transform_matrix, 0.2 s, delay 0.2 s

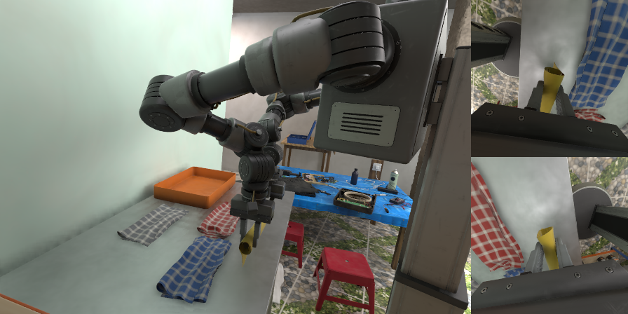R 338 -7 81, 0 0 -100, -94 -34 0, 24. L 275 167 80, 0 0 -100, 94 34 0, 24. Base. Camera -73 700 452, 61 -77 -21, -77 -63 8
right matrix: 0.341 -0.940 0.000 0.338 -0.940 -0.341 -0.001 -0.007 0.001 0.000 -1.000 0.081; gripper: 0.024
left matrix: -0.339 0.941 -0.001 0.275 0.941 0.339 -0.003 0.167 -0.003 -0.002 -1.000 0.080; gripper: 0.024
base: 0.000 0.000 0.000

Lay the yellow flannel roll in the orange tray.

right matrix: 0.250 -0.968 0.002 0.368 -0.968 -0.250 -0.003 -0.051 0.003 -0.001 -1.000 0.115; gripper: 0.022
left matrix: -0.248 0.969 0.006 0.322 0.969 0.248 -0.001 0.128 -0.002 0.006 -1.000 0.114; gripper: 0.022
